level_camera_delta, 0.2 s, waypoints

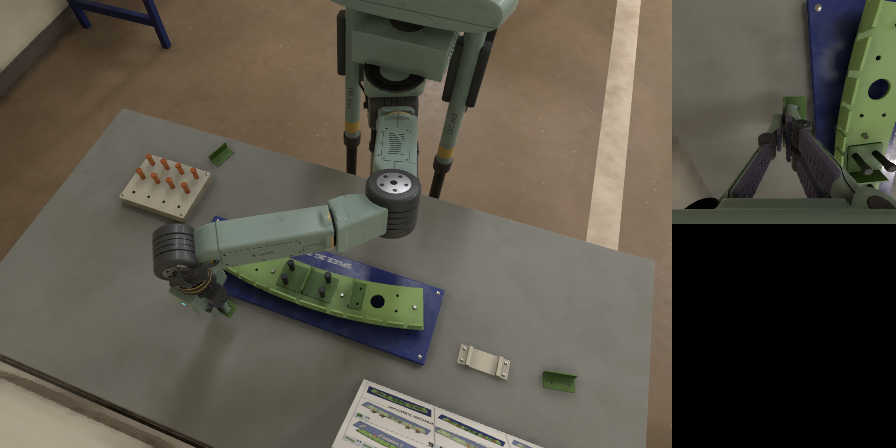R -265 883 317, 0 100 0, 50 0 87, 2. Base. Camera 1823, -3 87 50, 100 3 0

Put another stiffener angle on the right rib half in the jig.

R503488524500467500498 B500500500
